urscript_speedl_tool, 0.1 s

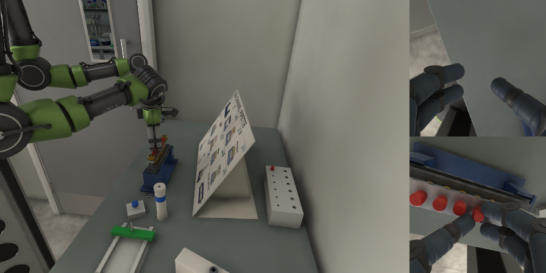R -160 402 676, 2 100 -8, 25 -8 -96, 5, tips 0 -11 145, 12 12 146, -12 9 146. L -196 414 929, 1 99 16, 85 8 -52, 26, tips 0 22 145, 12 -21 147, -12 -21 147. Base. Camera 533, 1 47 88, 100 -2 0

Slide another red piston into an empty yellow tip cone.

speedl(in_tool([0.000, 0.001, -0.010, 0.00, 0.00, 0.00]), a=5) # right
rq_move(239) # right
set_thumb([0.000, -0.010, 0.001]) # right
set_index([0.000, 0.011, 0.001]) # right
set_middle([0.000, 0.020, 0.000]) # right
speedl(in_tool([0.000, 0.000, 0.000, 0.00, 0.00, 0.00]), a=5) # left
rq_move(202) # left
set_thumb([0.000, 0.000, 0.000]) # left
set_index([0.000, 0.000, 0.000]) # left
set_middle([0.000, 0.000, 0.000]) # left
set_base([0.000, 0.000, 0.00])
